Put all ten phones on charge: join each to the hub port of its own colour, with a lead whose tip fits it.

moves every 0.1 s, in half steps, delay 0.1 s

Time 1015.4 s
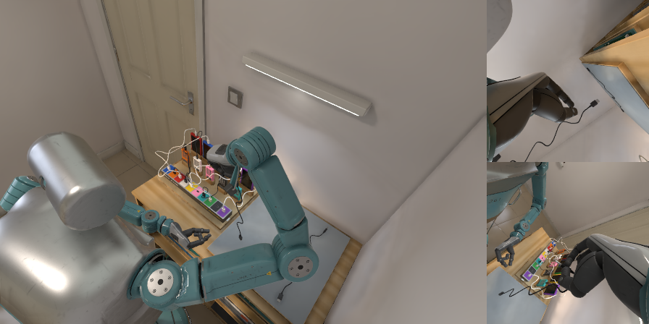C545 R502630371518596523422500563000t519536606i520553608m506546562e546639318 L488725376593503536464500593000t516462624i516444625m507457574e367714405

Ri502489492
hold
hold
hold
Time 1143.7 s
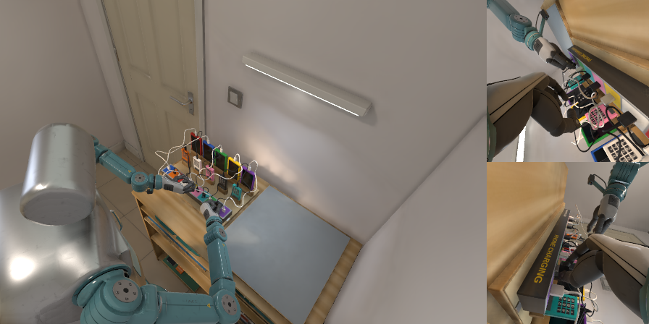C545 R494741421541547578420477555002t513535624i516559625m507545563e505702303 L463725442561522576422500563011t518471607i518434608m506456574e353688449

R494514504495498496500
R494514504491498490500
R490514502492500492500
R489516500494500498500
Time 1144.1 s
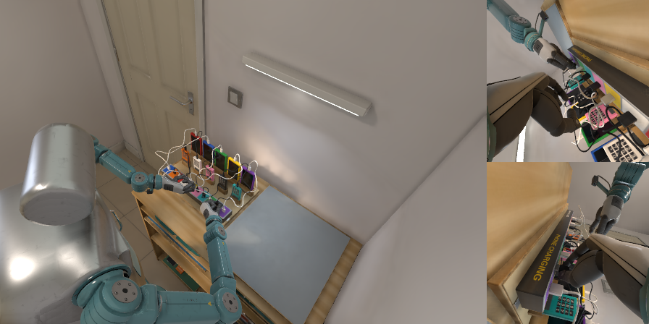C545 R494741421543547577419483556002t514535624i516559625m507545563e506701304 L463725442561522576422500563011t518471607i518434608m506456574e353688449

R491516501496500500500
R493516501
hold
hold
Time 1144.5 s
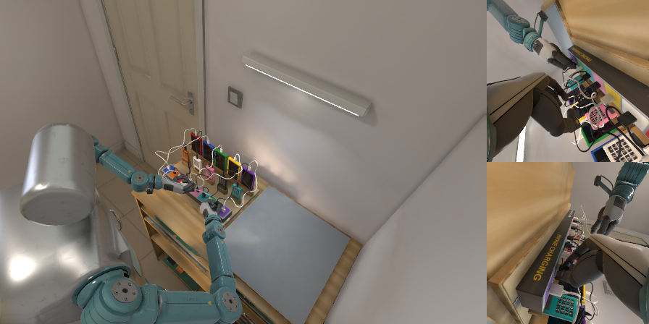C545 R494741421544548576419485556002t515535624i516559625m507545563e506701304 L463725442561522576422500563011t518471607i518434608m506456574e353688449

R493516501492498494500t515536481i508468483
R492516503488498486500t515537480i508467482
R491518501488500488500
R490518498492500494500
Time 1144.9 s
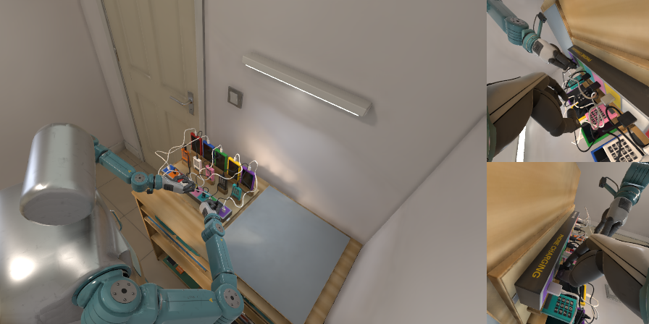C545 R494741422547548574418493557002t517535624i516559625m507545563e507699305 L463725442561522576422500563011t518471607i518434608m506456574e353688449

Rt503537480i508466480
R491518501
R493518501
hold
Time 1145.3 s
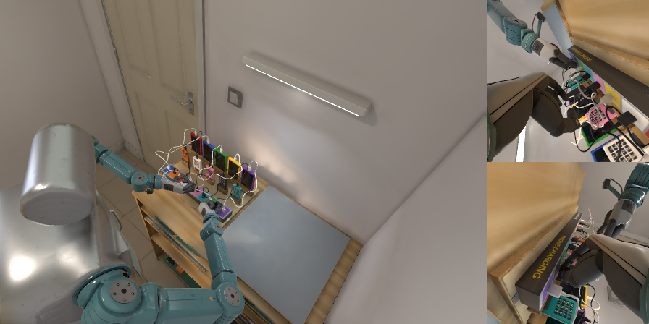C545 R493742421548548573418495557002t513535624i516558625m507545563e507698306 L463725442561522576422500563011t518471607i518434608m506456574e353688449

hold
Rt510537481i507466481
Rt508529487i505473487
R498506499t503510497i502490497
R500502500t500499500i500501500
hold
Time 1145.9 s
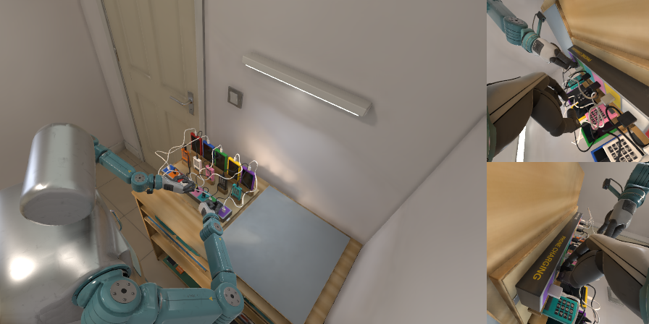C545 R493742421548549573418495557003t513534624i516559625m507545563e507698306 L463725442561522576422500563011t518471607i518434608m506456574e353688449

R500500500498500499500t500499500i500501500
R500490500499504497500t500499500i499502500
R498480499499508493500t501495500i500504500m500500502
R497474497499510493500t502495500i499506500m500499505
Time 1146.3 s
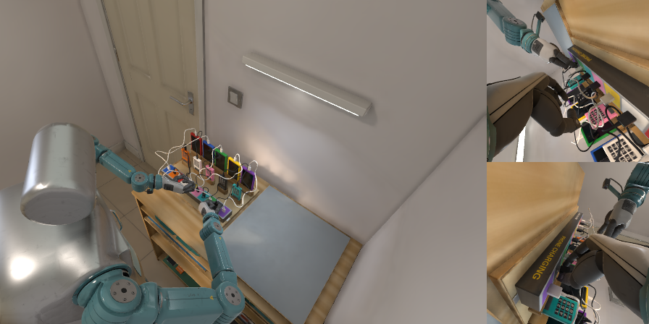C545 R493741421549549572418496558006t512532624i516562625m507545563e508698306 L463725442561523576422500563011t518471607i518434608m506456574e353688449

R497474497499508493500m500499504
R499484497500506496500t502499500i500501500m499499507
Ri500499500
Rm500500505
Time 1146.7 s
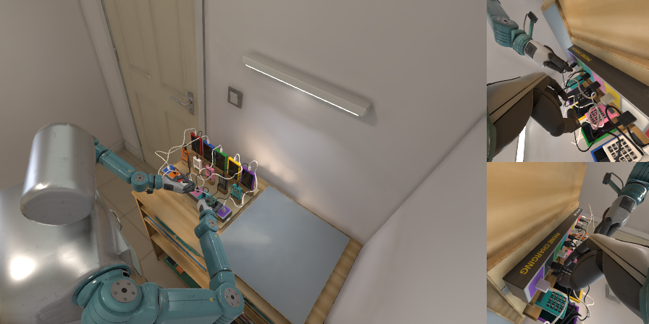C545 R493736420555547569422500562013t514527624i515567625m507543569e507699306 L463725442561522576422500563011t518471607i518434608m506456574e353688449

Rm500500502
Rm500500502
hold
Rm500501501
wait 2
R500502500505500504500t500504500i500496500
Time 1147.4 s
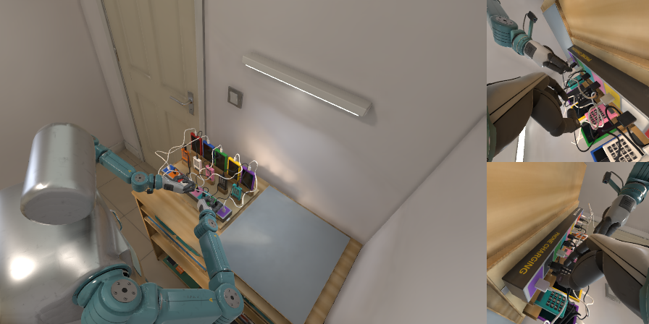C545 R493736420555547569422500563012t515528624i515566625m506544574e507699306 L463725442561523576422500563011t518471607i518434608m506456574e353688449

R500502500508500508500
R501502498506500507500i500495500
Rt500503500i500495500
R503502499501500503500i500495500
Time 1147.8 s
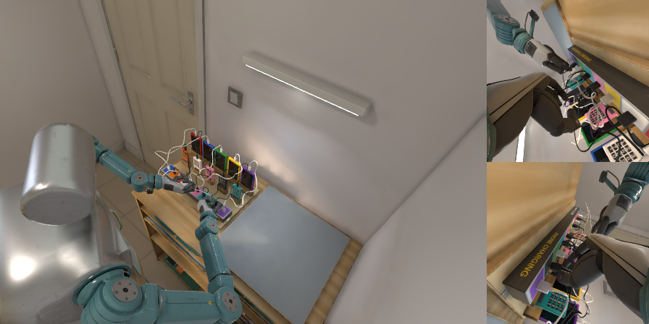C545 R493736420553547570422495563006t515531624i515561625m506544574e506701304 L463725442561523576422500563011t518471607i518434608m506456574e353688449

R506506496503500503500t500503500i501495500
R504512495506500507500t500503500
R504514495507500509500t500503501i500500499
Rt500503500i500500499
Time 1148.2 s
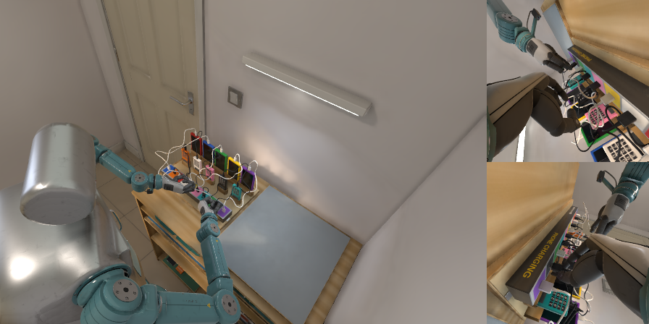C545 R494737420551546572422489562002t515535624i516559626m506544574e505702303 L463725442561522576422500563011t518471607i518434608m506456574e353688449

Rt500502499i501493498
Rt501511495i503481494m500500498
Rt503522490i506470487m500500497
R503510497t504533482i508461478m500500497
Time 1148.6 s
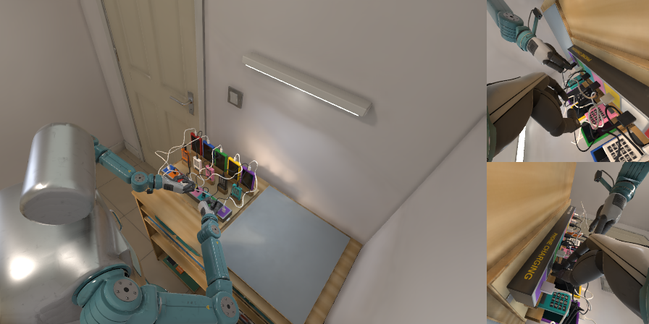C545 R494737420550546573422487562000t515538623i516558625m506544573e504703302 L463725442561522576422500563011t518471607i518434608m506456574e353688449

Rm500500497
R507516494499500502500t505528485i507467480m500500497
R509518493500500504500t505527486i507468481m500500497
R509522493502502505500t505523489i506471485m500500497
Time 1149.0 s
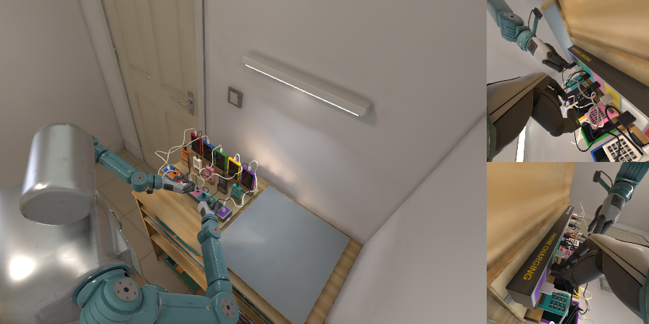C545 R493737420549545574422485561000t514542622i516554625m506544569e504704301 L463725442561522576422500563011t518471607i518434608m506456574e353688449

R509524493500502504500t504519492i505475488m500500497
Rt503514495i504479491m500500497
R509524495495502502500t503509497i503484494m500500497
Rt503504499i502488496m500500497
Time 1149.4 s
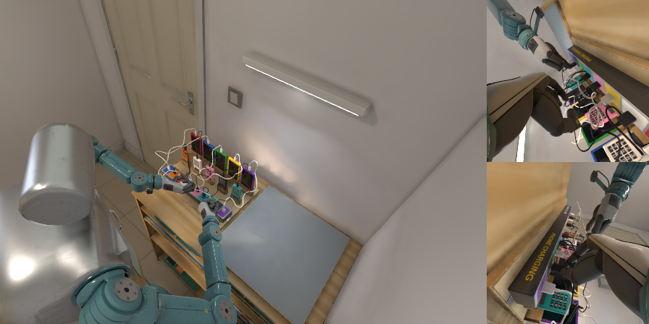C545 R494737419548544576422482560000t513543622i516554625m507544566e503705300 L463725442561522576422500563011t518471607i518434608m506456574e353688449

Rt502500501i501492498m500501498
R508524497496502500500t502499501i501493498m500501500
R509526499497502501500t502498501i501493498m500500502
R509528499497502503500i501493498m500499503
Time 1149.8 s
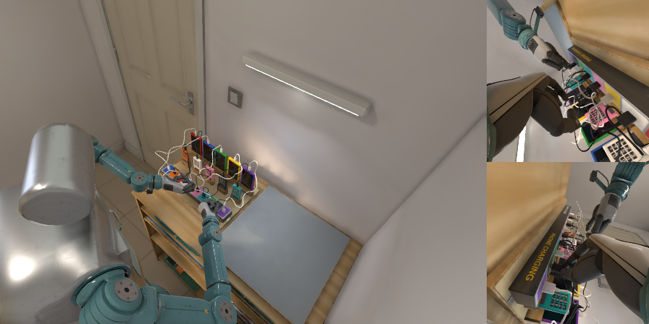C545 R494737419548544576423481560000t513542623i516556626m507545564e503705300 L463725442561522576422500563011t518471607i518434608m506456574e353688449

R508530497t502497501i501494499m500499504
R508526497
Rm500500503
Rm500500503
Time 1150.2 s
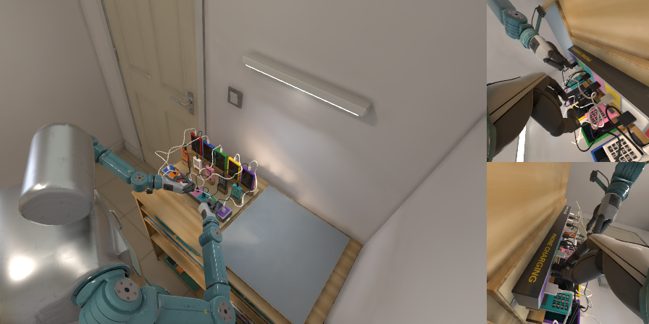C545 R494738419547544576423480560000t512542623i516556627m507544568e502706300 L463725442561522576422500563011t518471607i518434608m506456574e353688449

hold
Rm500500502
Ri501495499
R508520497t503492502i500500499m500500502
R507516499t502487502i499509500m500500503
R505508498t503485502i499513500
R501498498t502488501i499515499
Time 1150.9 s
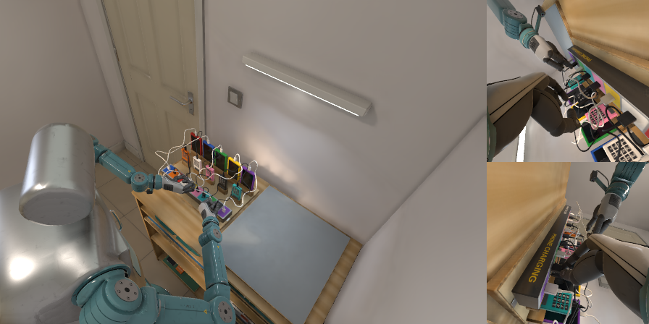C545 R494738419548545576423480560000t513537624i516557627m507544573e502706300 L463725442561522576422500563011t518471607i518434608m506456574e353688449

R491486496t501494500i500513497
R485476489t500498500i500505497
R482476481i500498499
R484480482
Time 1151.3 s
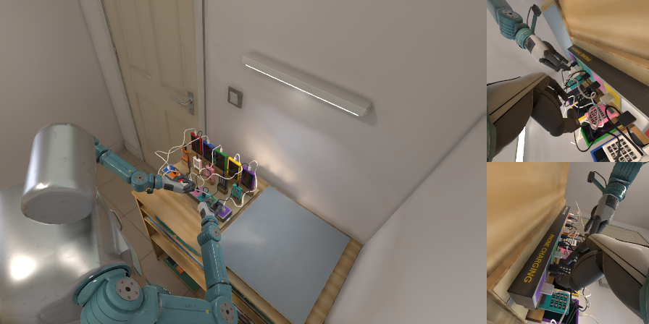C545 R493736418548546574423481561017t515526625i515572625m507544574e503705298 L463725443561523576422500563011t518471607i518434608m506456574e353688449

R488488486i500497501
R491494490
hold
hold
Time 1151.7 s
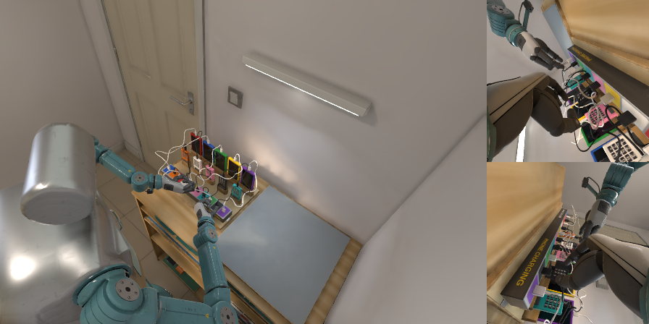C545 R490733414548546574423481561015t515526625i515568625m507544574e504705295 L463725442561523576422500563011t518471607i518434608m506456574e353688449

hold
R500488500t500496500i500504500 L498494499497500503500t499505500i499496500
R499476497t500490500i500509500 L493484497493500506500t498510501i498491500
R499456493497500501500t500489500i500511500 L486470496487500510500t498513501i498488501
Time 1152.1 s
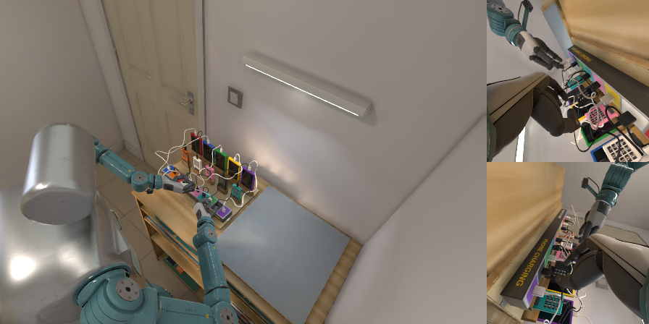C545 R490732414548546574423481561016t515525625i515569625m507544574e504704295 L463725442561524576422500563013t518472607i518433608m506456574e353687449

R498440488493500501500 L480458496483500515500
R498424484487500499500 L474446494477500519500
R499418476482498501500i500501500 L472440490474500521500i500498500
R498416469476498501500 L470436489471500523500
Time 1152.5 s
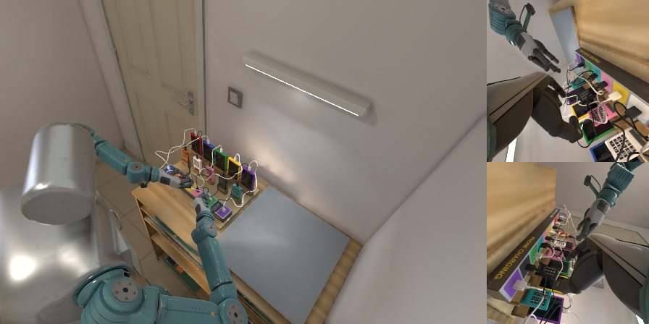C545 R489720412548550572423484562032t515515625i515579625m507544574e511696296 L459717441558539572422500563031t516485608i516422609m506456574e350678453

R499420465471498501500 L472436490471500523500
R499430467473498502500 L473444493474500520500
R500440474478498501500 L477454493478500517500
R500458480482500501500 L483468495484500513500
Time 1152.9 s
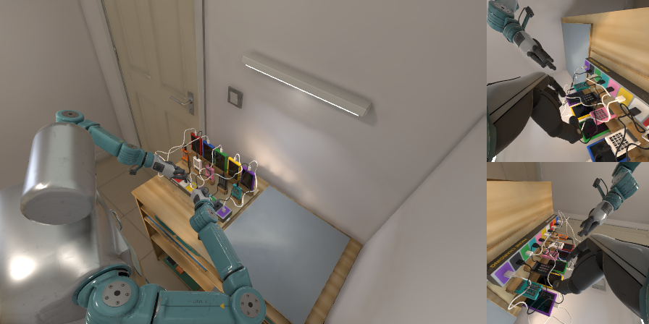C545 R489703405547562563422495563032t515514625i515579625m507544574e520676298 L453704439550560562422500563032t516485608i516421609m506456574e345665454

R500474489488500502500 L491480496490500509500
R500488496 L496492498
hold
hold
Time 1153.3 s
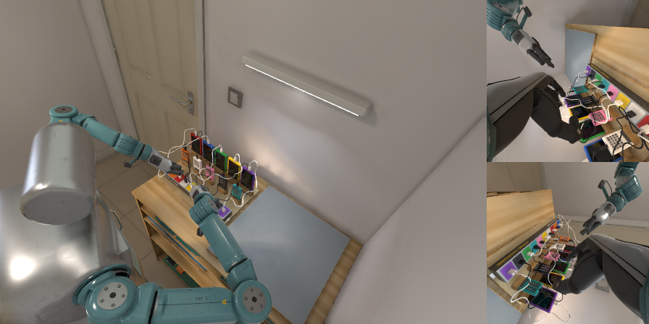C545 R489697402546568557422500563032t515514625i515579625m507544574e522668298 L450699438546568557422500563032t516485608i516421609m506456574e344661454

hold
hold
hold
hold
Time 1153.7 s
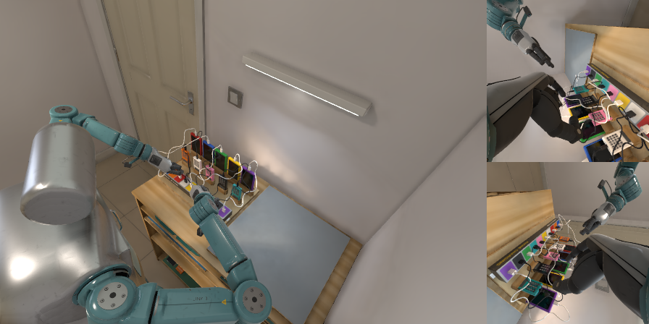C545 R489697402546568557422500563032t515514625i515579625m507544574e522668298 L450699438546568557422500563032t516485608i516421609m506456574e344661454

hold
hold
hold
hold
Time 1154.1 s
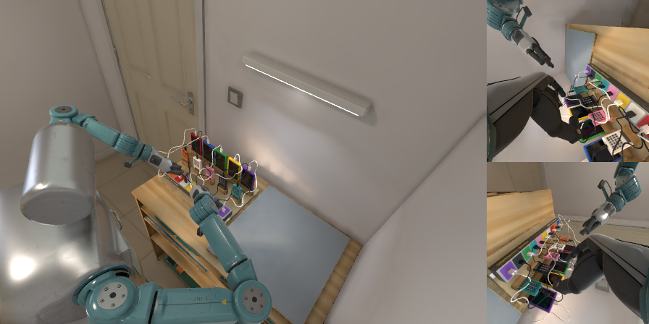C545 R489697402546568557422500563032t515514625i515579625m507544574e522668298 L450699438546568557422500563032t516485608i516421609m506456574e344661454

done
